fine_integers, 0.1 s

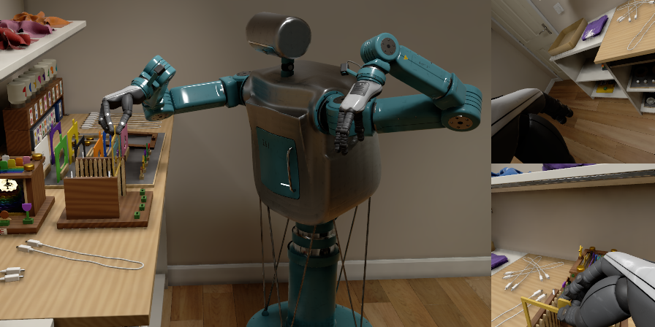R 669 4 224, 36 59 -72, 89 -45 8, 0, tips 16 39 124, 24 53 126, 7 52 124. L 297 469 246, 0 0 -100, -91 -42 0, 96, tips 15 12 123, 21 -106 124, 4 -106 125. Base. Camera 1285 1536 638, -53 -80 -30, -84 55 1
66921,416,22448,-22323,-14180,-9564,0,1633,3898,12429,2438,5308,12597,693,5184,12402,29683,46943,24575,26475,-16869,-8,9600,1521,1197,12310,2116,-10568,12423,409,-10622,12529,0,0,0

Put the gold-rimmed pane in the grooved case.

66939,406,19913,-22388,-14113,-9599,0,1483,4809,12125,2291,4869,12358,615,4664,12119,29674,46937,24553,26475,-16869,-11,9600,1521,1197,12310,2116,-10568,12423,409,-10622,12529,-5,0,0
